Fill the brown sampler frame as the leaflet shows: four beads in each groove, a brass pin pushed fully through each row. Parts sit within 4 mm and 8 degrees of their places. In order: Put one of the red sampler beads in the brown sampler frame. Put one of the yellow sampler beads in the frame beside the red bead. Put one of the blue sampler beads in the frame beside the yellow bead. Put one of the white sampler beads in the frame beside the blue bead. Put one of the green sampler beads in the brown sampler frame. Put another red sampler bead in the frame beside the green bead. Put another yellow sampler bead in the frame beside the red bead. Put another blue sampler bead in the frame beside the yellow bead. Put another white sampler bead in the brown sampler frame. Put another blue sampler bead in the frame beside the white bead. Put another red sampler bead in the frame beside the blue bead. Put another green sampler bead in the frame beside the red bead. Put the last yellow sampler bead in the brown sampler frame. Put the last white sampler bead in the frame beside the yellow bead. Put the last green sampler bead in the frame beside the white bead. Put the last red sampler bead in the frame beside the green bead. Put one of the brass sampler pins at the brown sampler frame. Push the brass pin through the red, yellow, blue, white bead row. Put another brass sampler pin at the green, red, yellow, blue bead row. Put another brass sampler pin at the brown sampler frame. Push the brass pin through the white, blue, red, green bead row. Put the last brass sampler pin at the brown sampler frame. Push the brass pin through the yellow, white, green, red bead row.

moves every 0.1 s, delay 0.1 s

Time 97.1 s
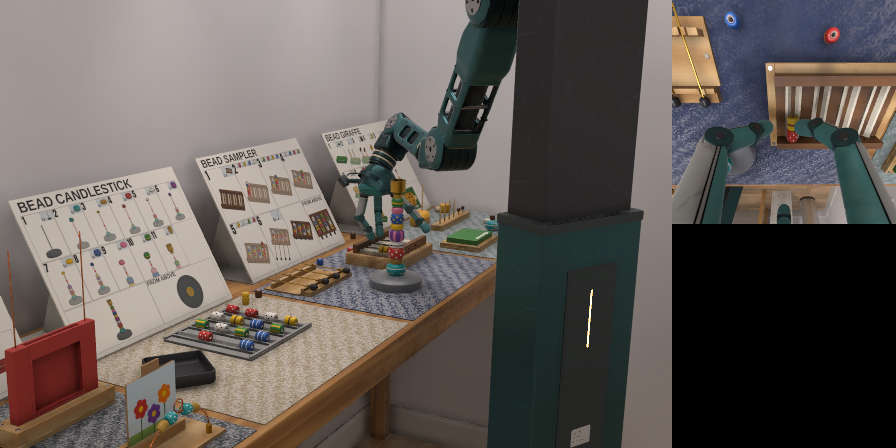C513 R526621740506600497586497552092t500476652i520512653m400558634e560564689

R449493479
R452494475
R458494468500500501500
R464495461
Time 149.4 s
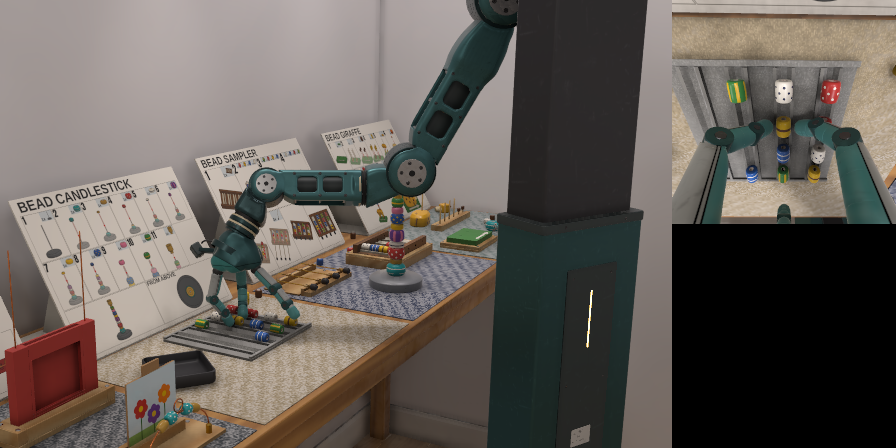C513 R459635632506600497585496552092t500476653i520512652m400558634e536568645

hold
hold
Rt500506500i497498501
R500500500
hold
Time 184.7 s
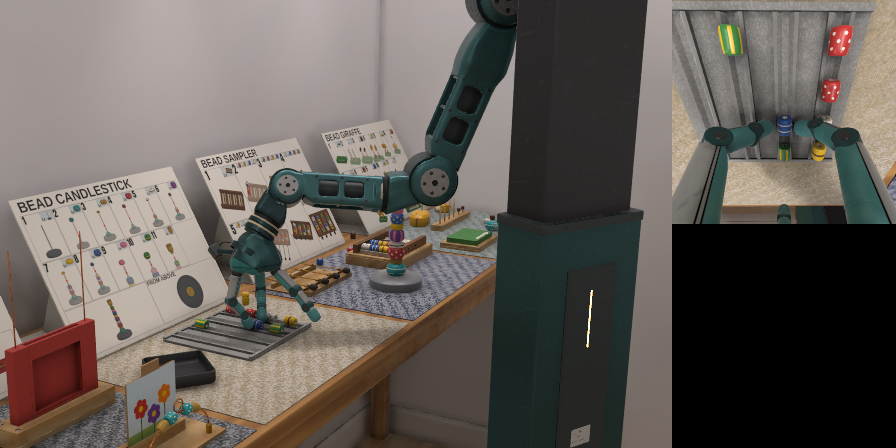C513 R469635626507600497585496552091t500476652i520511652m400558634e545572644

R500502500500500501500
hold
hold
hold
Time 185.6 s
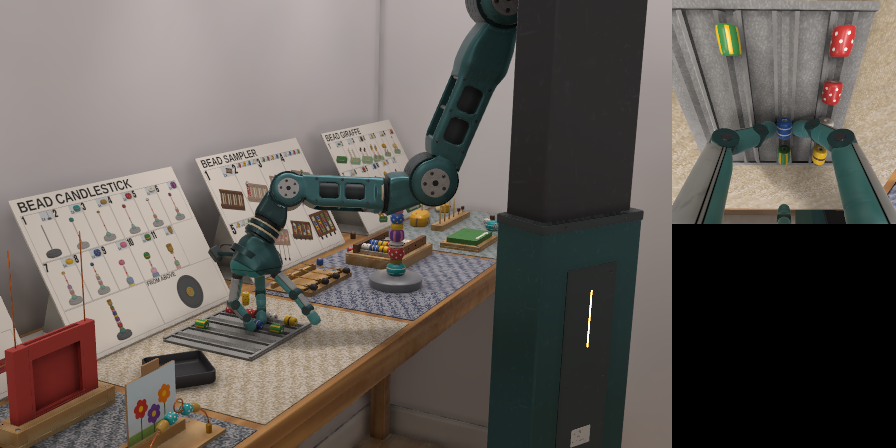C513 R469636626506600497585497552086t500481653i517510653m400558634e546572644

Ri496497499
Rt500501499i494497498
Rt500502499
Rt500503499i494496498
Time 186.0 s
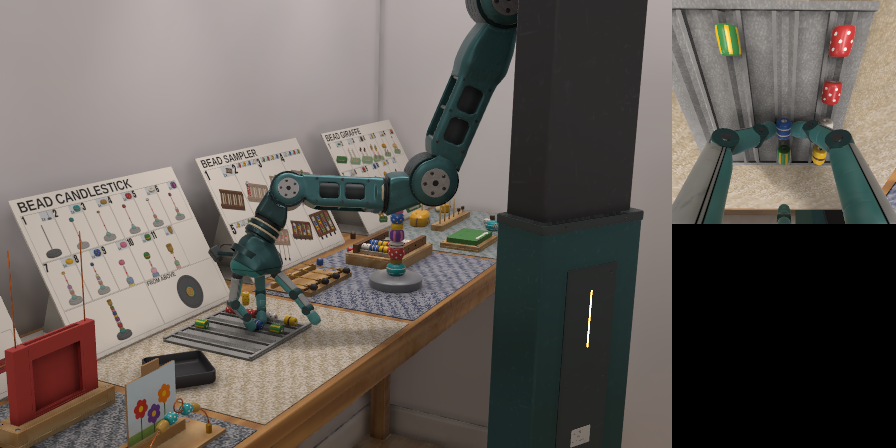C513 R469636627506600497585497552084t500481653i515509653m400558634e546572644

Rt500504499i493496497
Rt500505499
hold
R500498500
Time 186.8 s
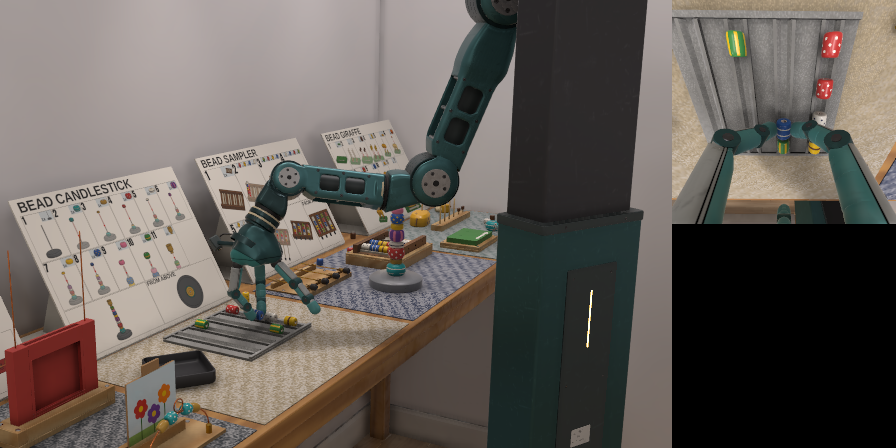C513 R469629627506600497585497552084t500482653i515509653m400558634e546572644

R509476537
R511486548500500499500
R512491553
R512492555
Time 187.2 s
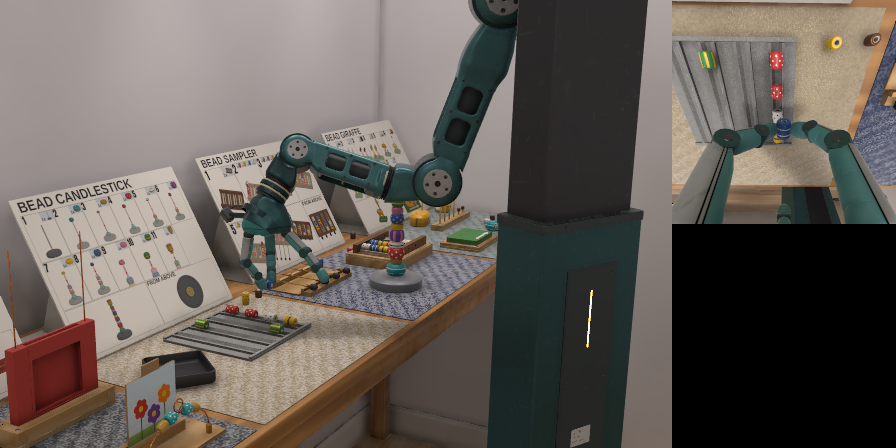C513 R473620644506600496585497552084t500482653i515509653m400558634e549573648

R513493554
R513494554
R513495554
R513497554
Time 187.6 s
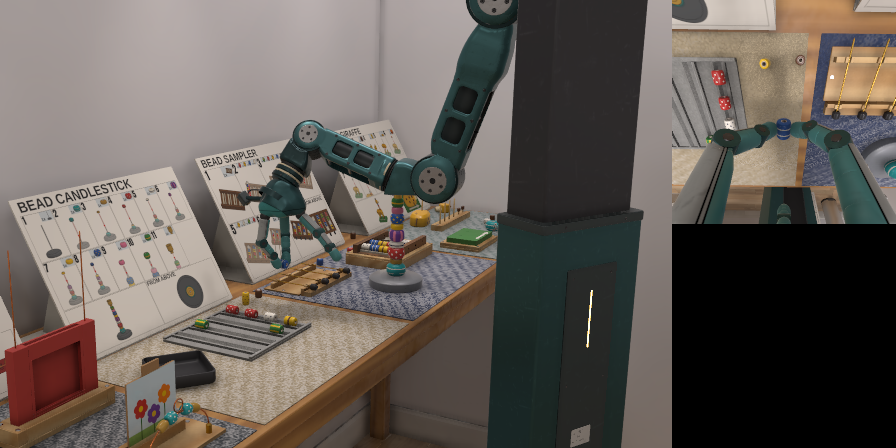C513 R480617671505600496585497552084t500482653i515509653m400558634e551573657

R513497554
R513498554
R514498554
R515498553
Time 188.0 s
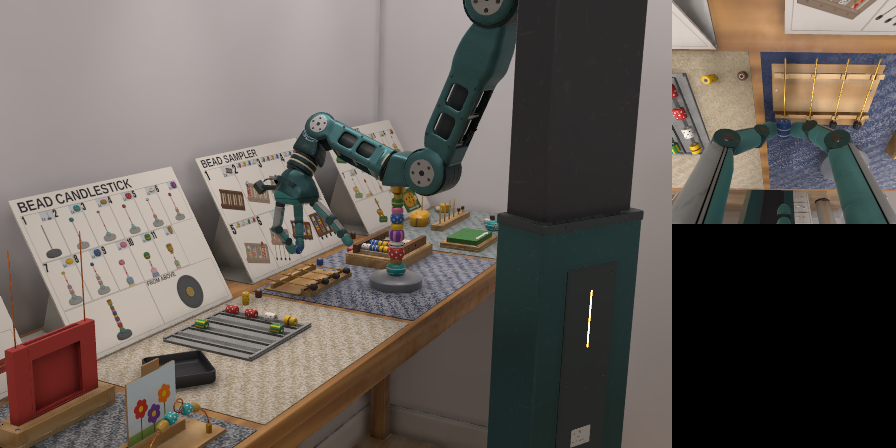C513 R486616694505600496585497552084t500482653i515509653m400558634e549571666

R517499553
R519500553
R521501551
R525501550
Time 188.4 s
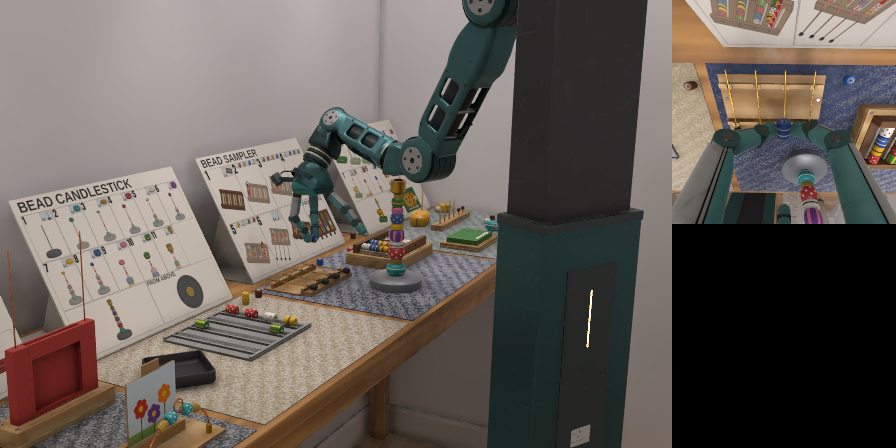C513 R493616715505600496585497552084t500482653i515509653m400558634e548567675

R530502547
R534503543500501499500
R538504539
R541505537
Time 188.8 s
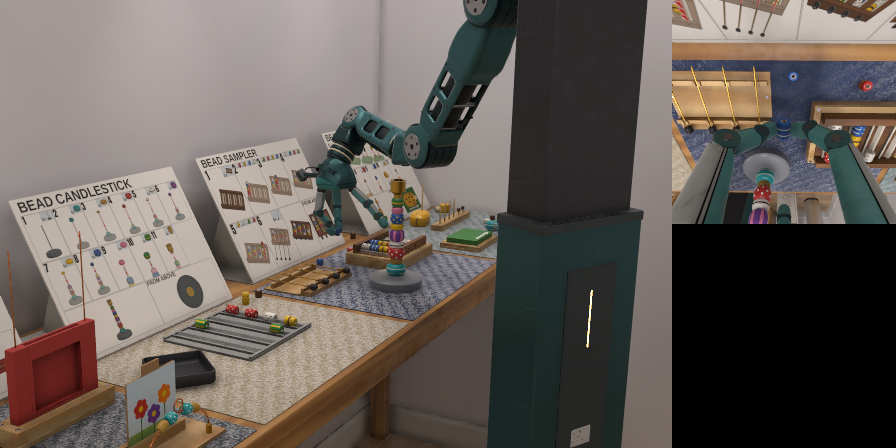C513 R506617734506600496586497552084t500482653i515509653m400558634e550563687

R543506535
R544507533
R545508532
R544508530
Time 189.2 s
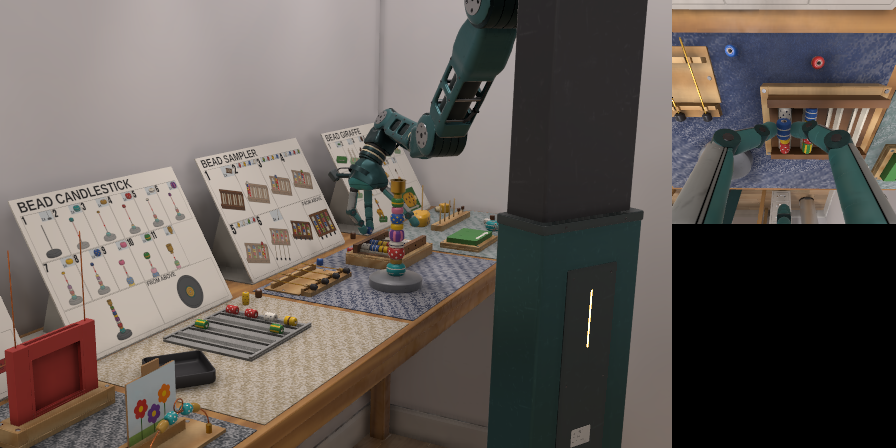C513 R526620749506600496586497552084t500482653i515509653m400558634e557558697

R538507526
R529507520
R517505512
R509503506
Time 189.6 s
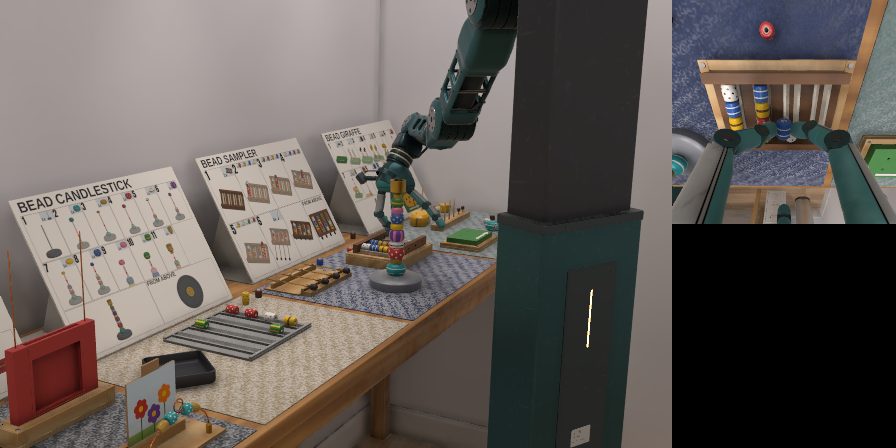C513 R541623759506600496586497552084t500482653i515509653m400558634e563551707

hold
hold
hold
hold
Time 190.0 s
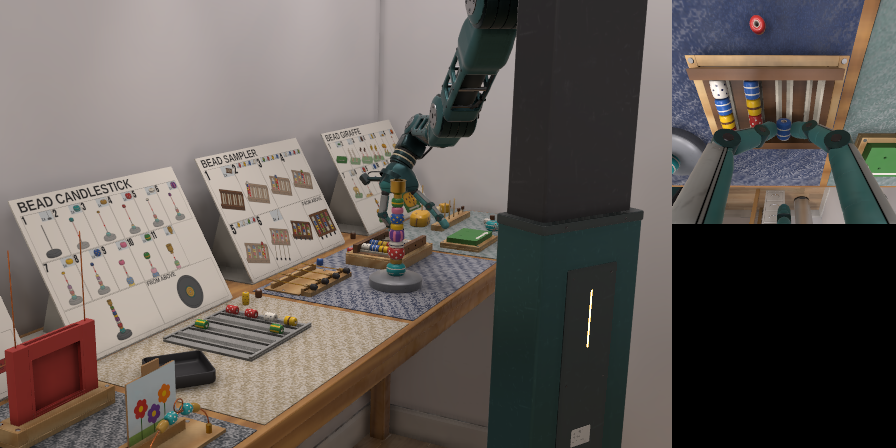C513 R542624760506600496586497552084t500482653i515508653m400558634e564550708

hold
R500506500
R500511500
R500510500
R500508500
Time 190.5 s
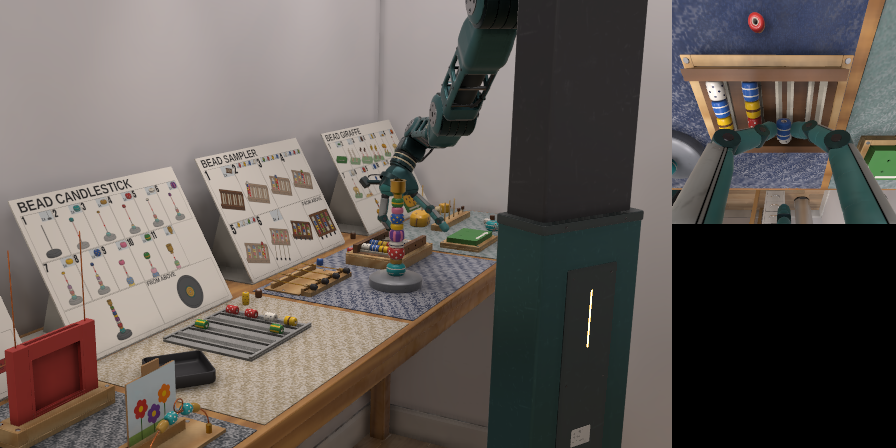C513 R542626760506600496586497552084t500482653i515508653m400558634e564549709

R501506500
R502504499
R502503499
R502502499
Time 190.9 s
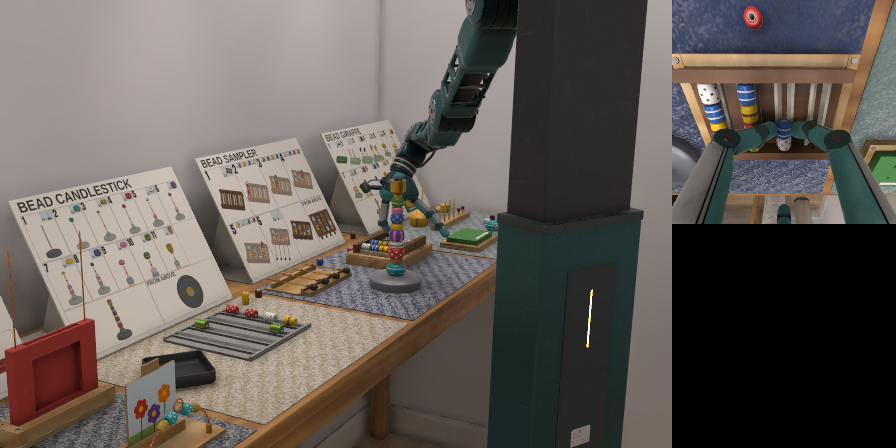C513 R542629760506600496586497552084t500482653i515508653m400558634e564548710

hold
hold
hold
hold
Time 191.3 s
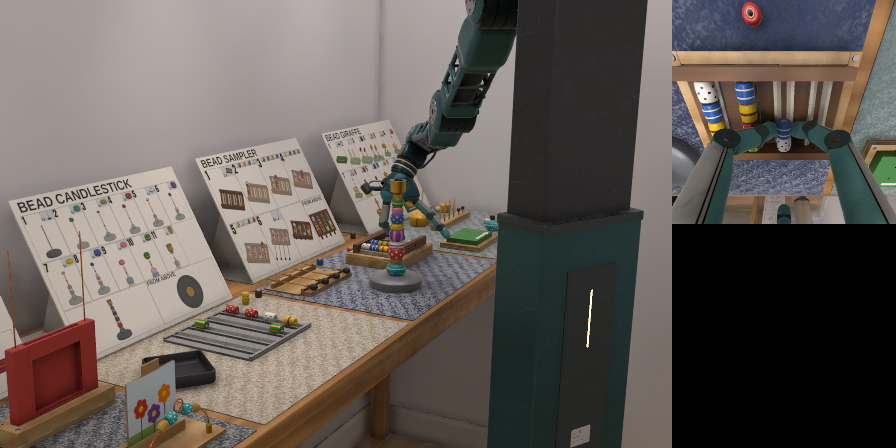C513 R543629760506600496586497552084t500482653i515509653m400558634e564548710

Rt500496499i503502500
hold
hold
Rt500495500i503502500
Ri503502500
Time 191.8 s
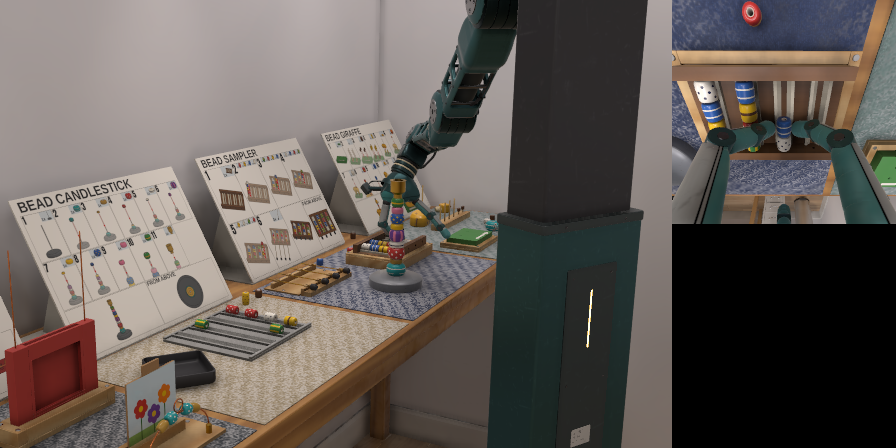C513 R543629760506600496586497552088t500479652i517510653m400558634e564548710

Rt500498500
Ri502501499
Rt500501500
hold
Rt500501500
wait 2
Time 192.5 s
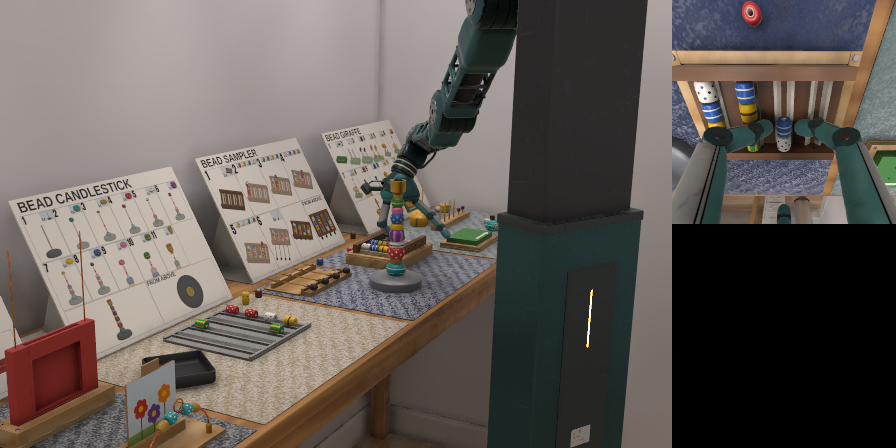C513 R543629760506600496586497552092t500476652i521512652m400558634e564548710

R500489500
R497478498
R485478489
R471483480
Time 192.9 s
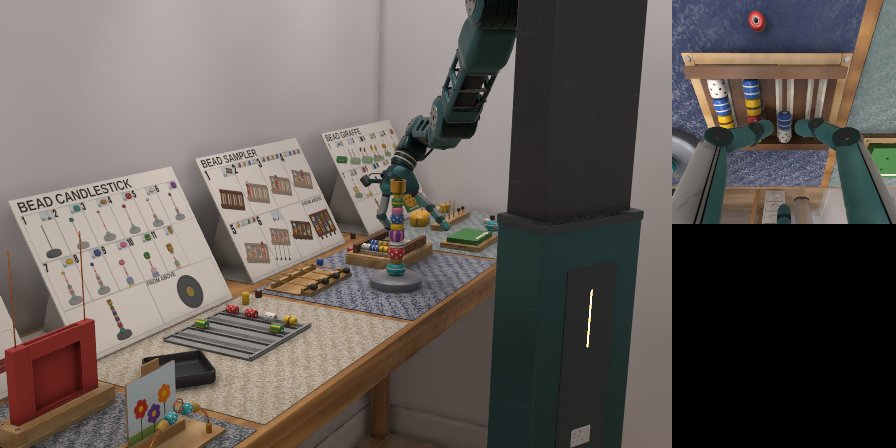C513 R542623759506600496586497552092t500476652i521512652m400558634e564551708

R461489473
R455493470
R454494468
R455494468
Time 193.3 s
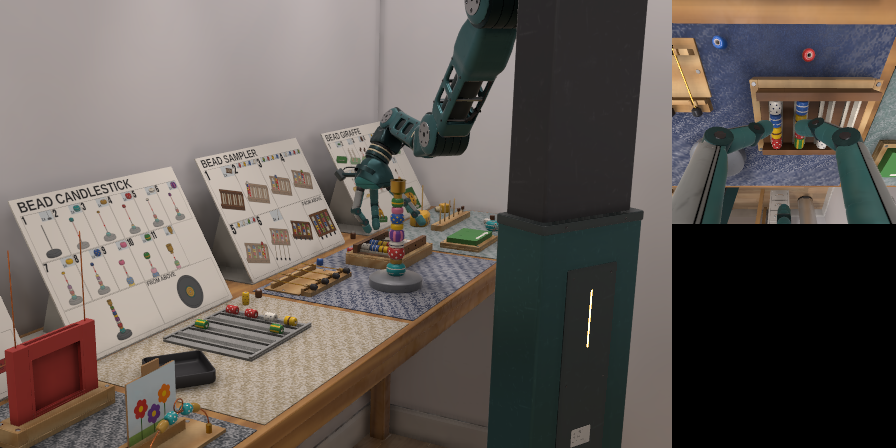C513 R524619748507600496585496552092t500476652i521512652m400558634e558558698

R456495467
R458496465
R460497462
R462497459
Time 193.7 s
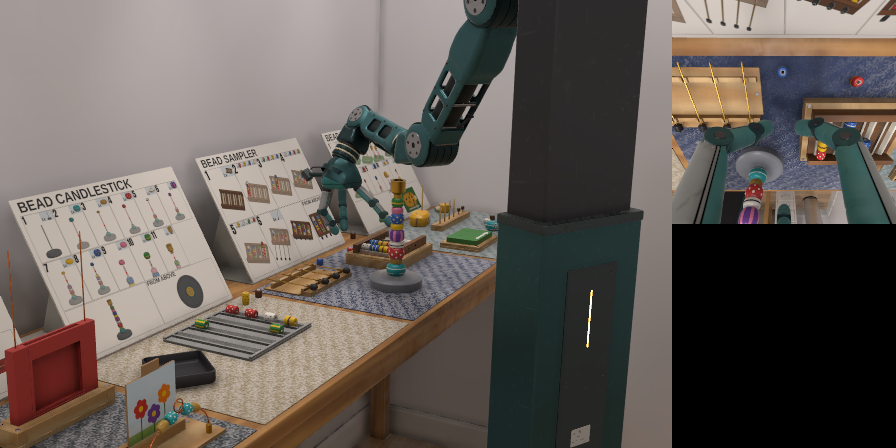C513 R506617733507600496586496552092t500476652i521512652m400558634e551562689

R467497456
R471499454
R475500451
R477500450
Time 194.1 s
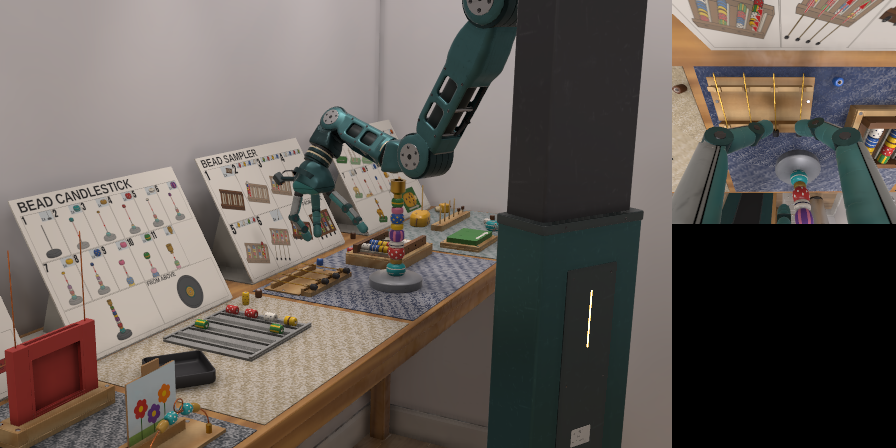C513 R491616714507600497586496552092t500476652i521512652m400558634e547566678

R479501449
R480502449
R481503449
R482503449
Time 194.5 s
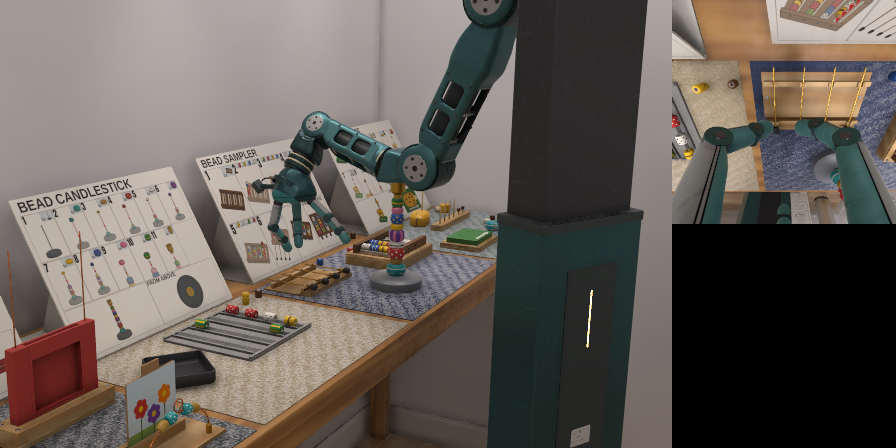C513 R481617689507600497585496552092t500476652i521512652m400558634e546570664

R482505448
R482507448
R483508449
R483509449
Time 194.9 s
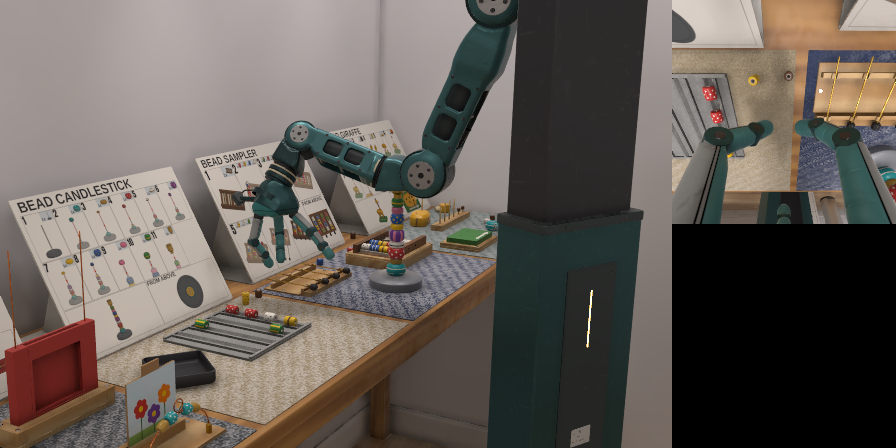C513 R474619669507600497585496552092t500476652i521512652m400558634e546571658

R483510448
R483511451
R487515461
R491517473
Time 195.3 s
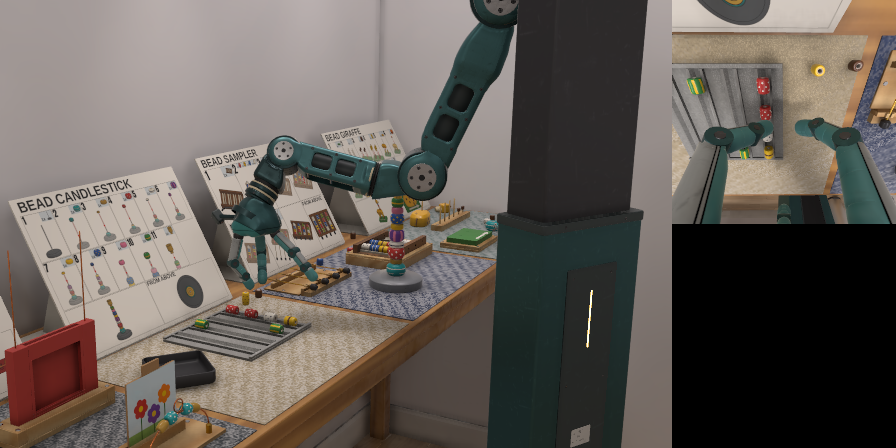C513 R466624647507600497585496552092t500476652i521512652m400558634e543571651

R496514487
R499509497
R500505500
hold
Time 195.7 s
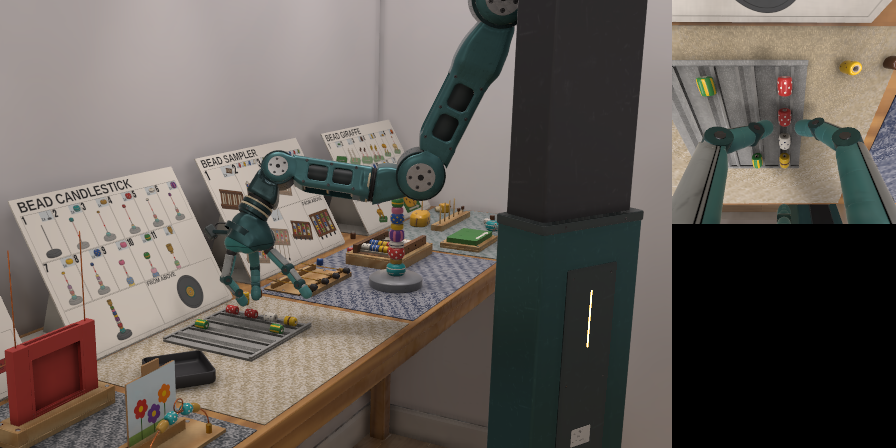C513 R465629642507600496586496552092t500476652i521512652m400558634e542570649

hold
hold
hold
R501506501
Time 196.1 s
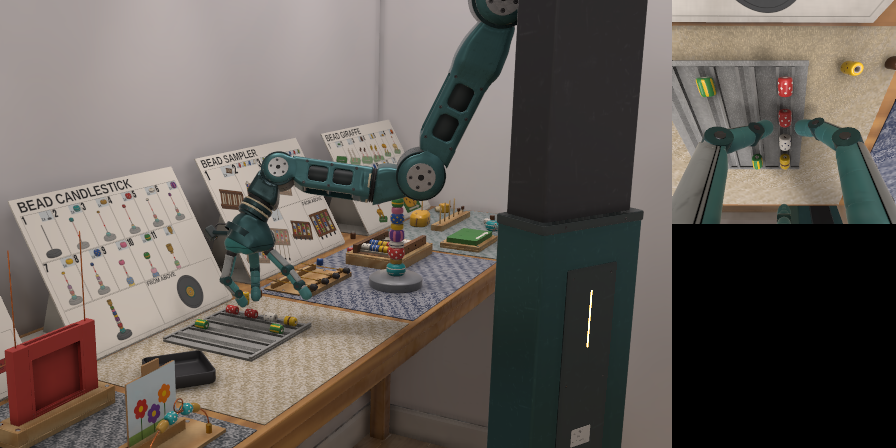C513 R465629642507600496586496552092t500476652i521512652m400558634e542571649

R501511501500499501500
R501512500
R501511500
R501508500501499500500
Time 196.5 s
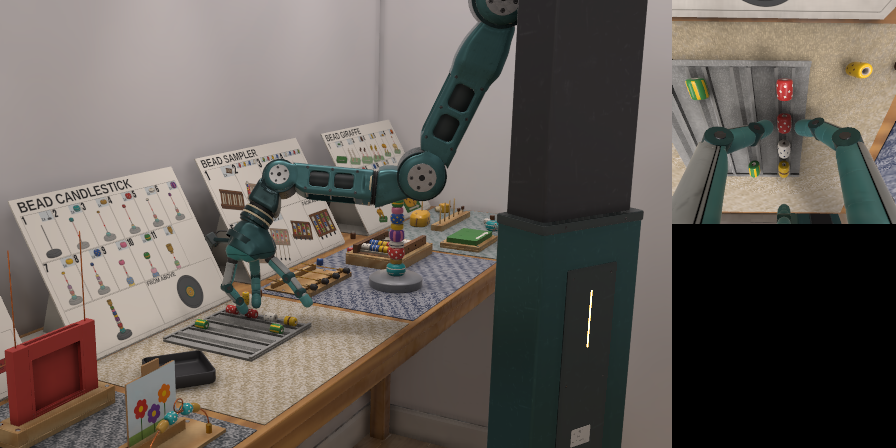C513 R465634642506600496585497552092t500476652i521512652m400558634e542571649

R500505500
hold
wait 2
Rt500505501i497498501
hold
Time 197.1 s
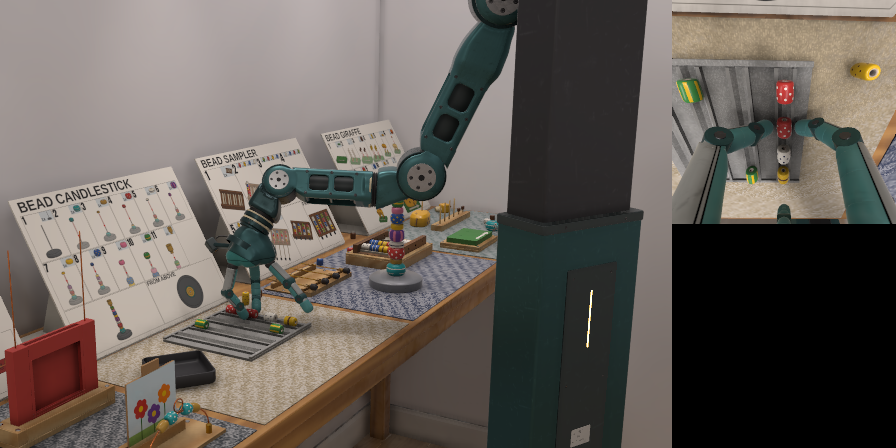C513 R465635642506600497585496553092t500476652i521512652m400558634e542571649

Rt500505500
Ri496498500
Ri496497499
hold
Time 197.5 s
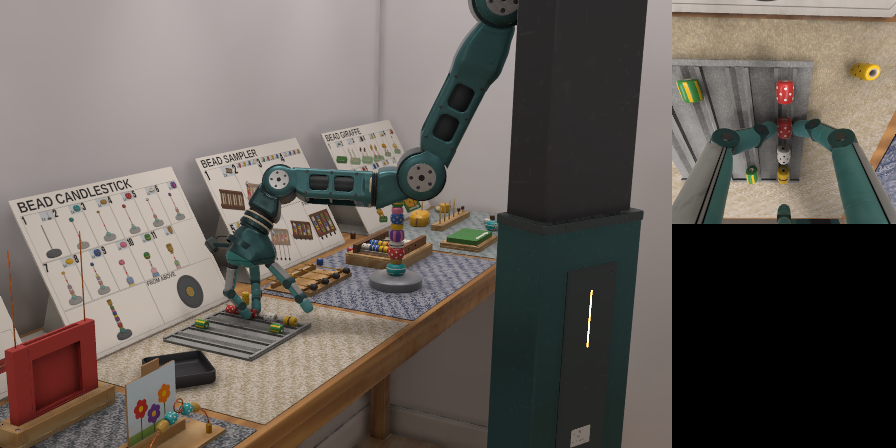C513 R465635642506600497585496553086t500482653i518510653m400558634e542571649

Ri495497499
hold
Rt500502499i495497498
Ri494496497
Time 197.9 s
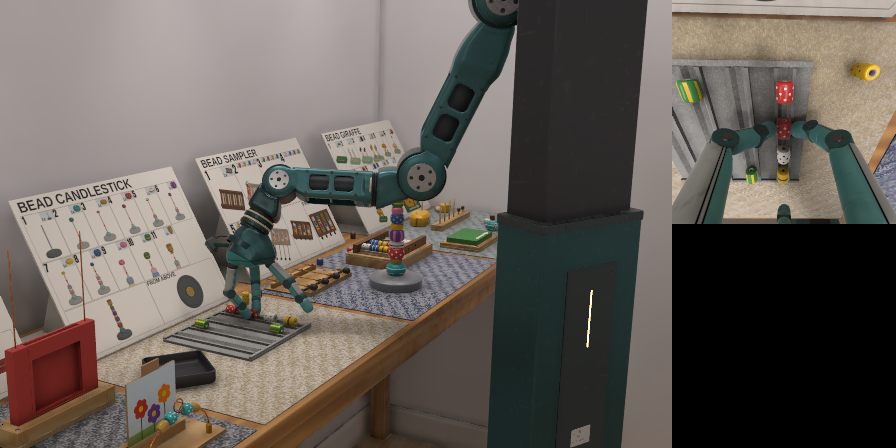C513 R465635642506600497585496553084t500481653i515509653m400558634e542571649

Rt500503499
Rt500503499
R500499500
R500489500
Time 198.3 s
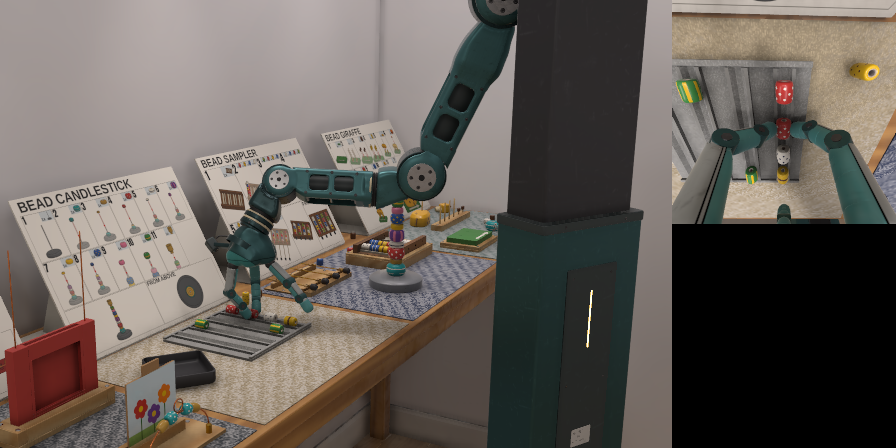C513 R465635642506600497585496553084t500482652i515508653m400558634e542571649

R501478501
R503471509
R507470520
R511477534
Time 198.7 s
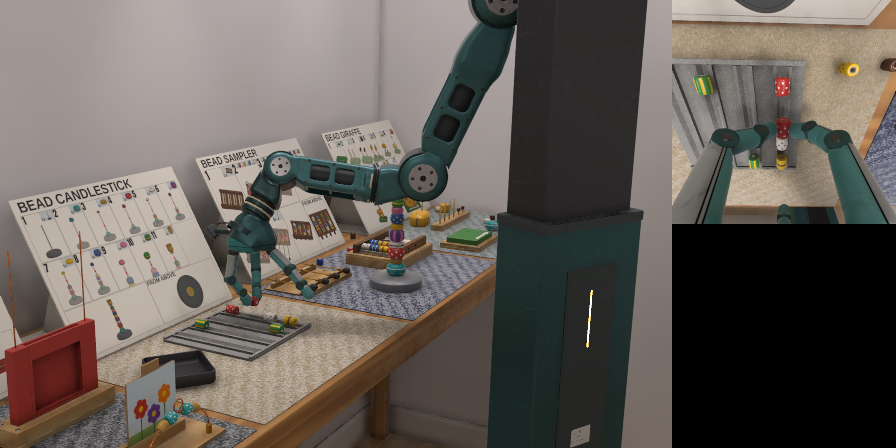C513 R465627644506600497585497553083t500482652i514508653m400558634e543571649

R514486545
R515491550
R516492550
R516494549
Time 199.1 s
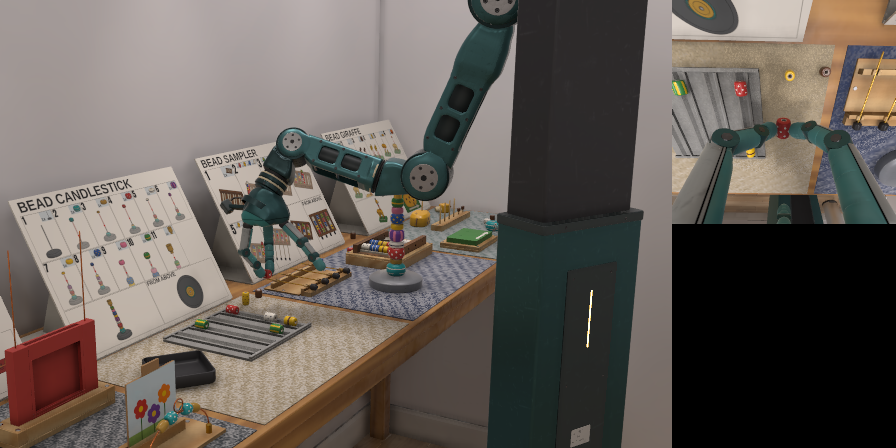C513 R471620662505600497585497553083t500482652i514508653m400558634e546572655

R516494549
R516495550500501499500
R516496550
R517498549
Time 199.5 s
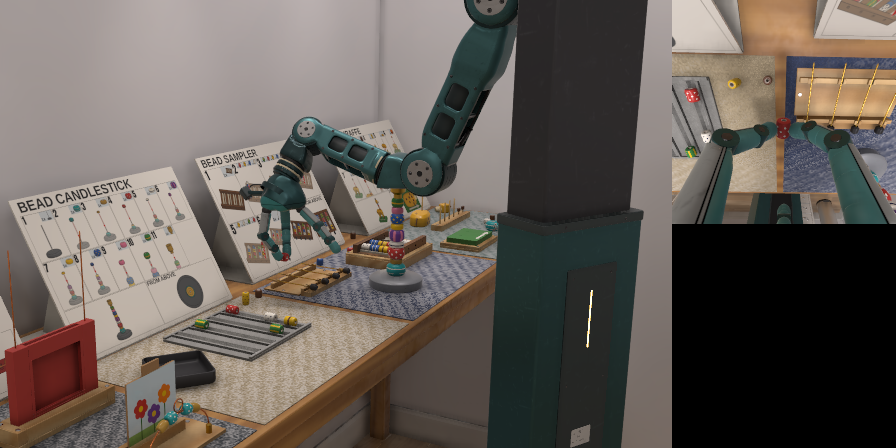C513 R479617683506600496585497553083t500482652i514508653m400558634e547571662

R518498549
R519498549
R520499548
R523500547
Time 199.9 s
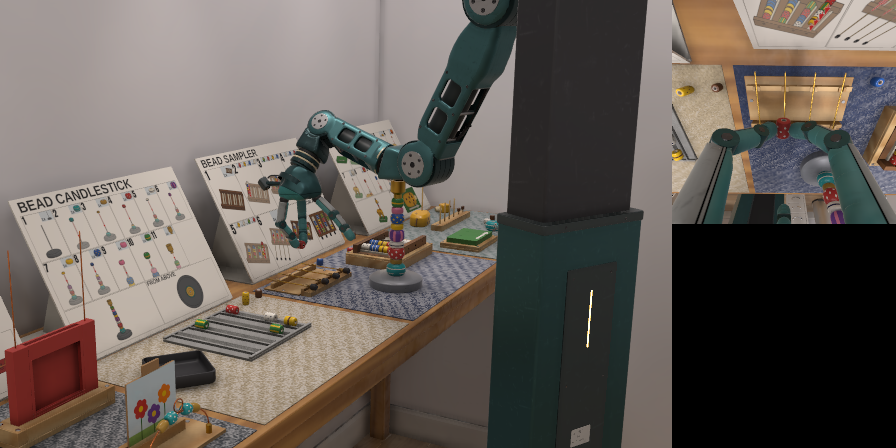C513 R486616704506600496585497552083t500482652i514508653m400558634e546568672

R525501546
R529501544
R533502540
R537503535
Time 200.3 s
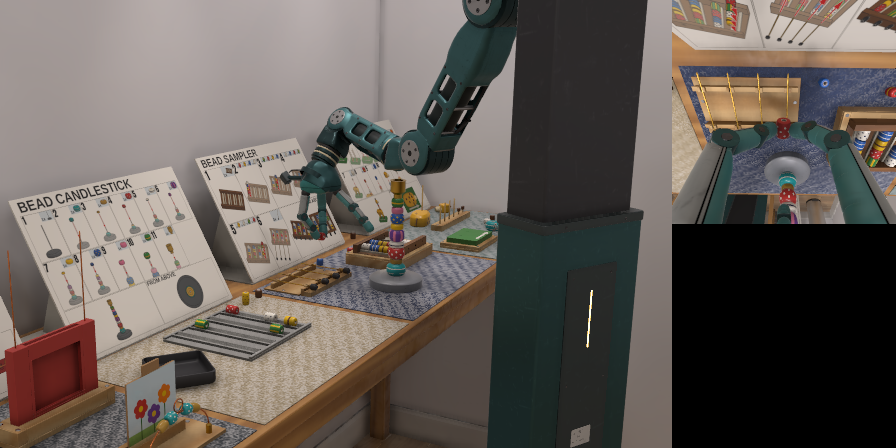C513 R500617727506600496585497552083t500482652i514508653m400558634e549564685

R541503532
R544503528500501499500
R545503526
R546504524
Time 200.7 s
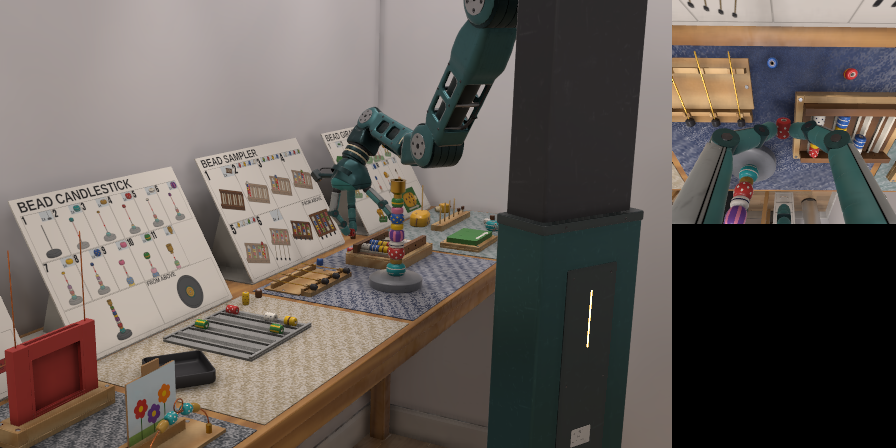C513 R515618738506600496585497552083t500482652i514508653m400558634e554563690

R546505522
R542504520
R537503517
R528502513
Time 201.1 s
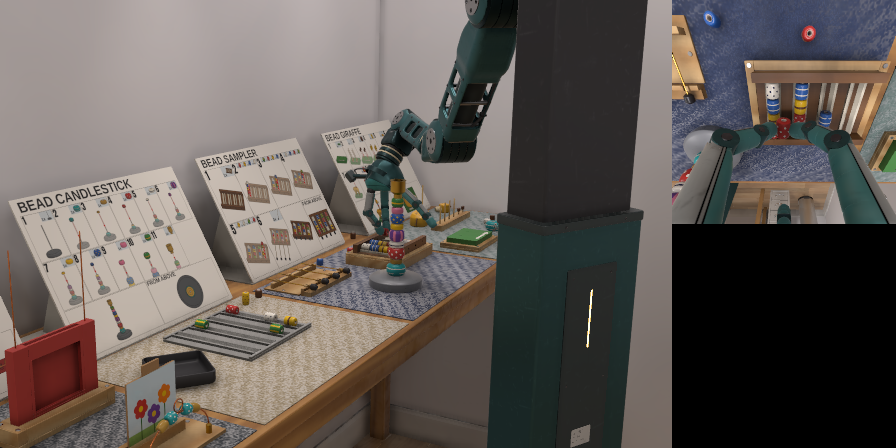C513 R535620748506600496586497552083t500482652i514508653m400558634e562561695

R519502508
R509501504
hold
hold
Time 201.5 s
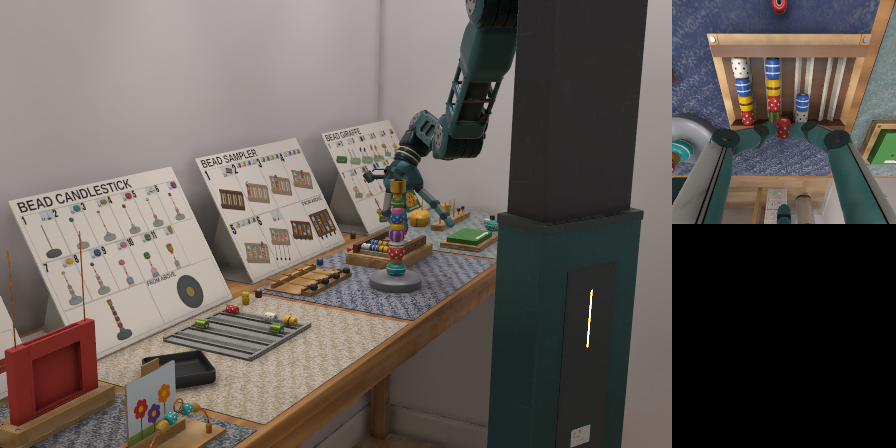C513 R544621752506600496586497552083t500482652i514508653m400558634e566559698

B501500500
B509500500
B523500500
B532500500
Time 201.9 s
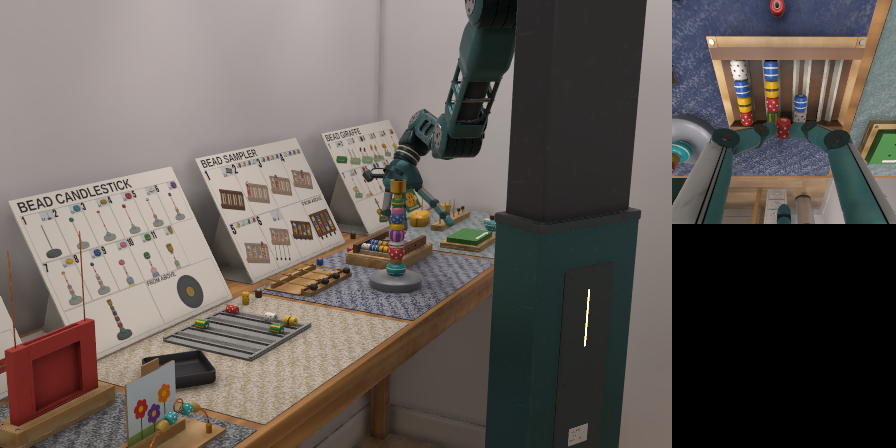C513 R543620753506600497586497552083t500482652i514508653m400558634e565559699

R497503505 B529500501
B517500501
hold
hold
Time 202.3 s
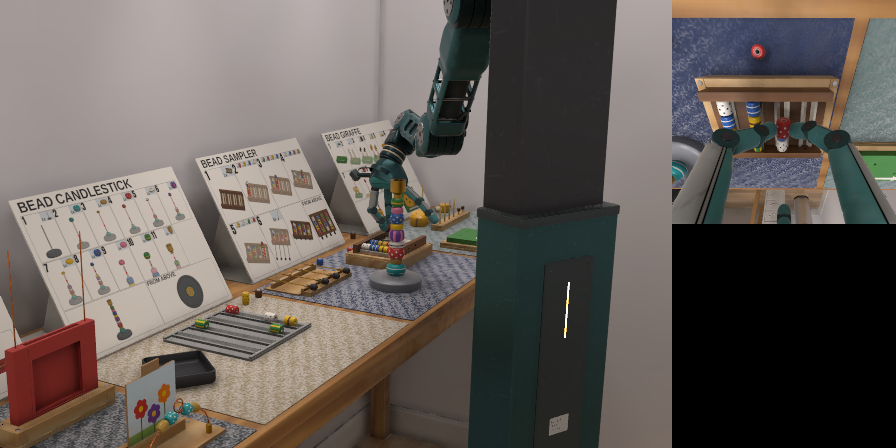C513 R536622765507600495586497552083t500482652i514508653m400558634e559559709

hold
hold
hold
hold
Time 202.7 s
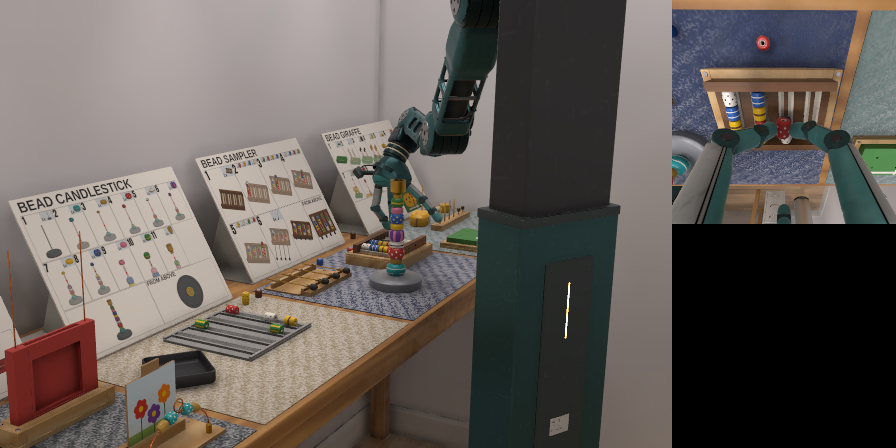C513 R538620762506600497586497552083t500482652i514508653m400558634e559559709

hold
hold
R501503498
R500508500
